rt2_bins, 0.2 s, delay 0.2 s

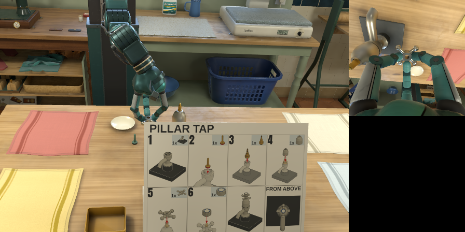R 571 81 163, 1 0 -100, -46 -89 0, 15, tips 0 -19 152, 17 10 151, -8 5 147. Base. Camera 1394 -32 716, -81 19 -55, 19 98 7

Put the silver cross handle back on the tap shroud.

0 128 144 150 128 128 157 254 128 128 128 128 128 128 128 128 128 128 128 128
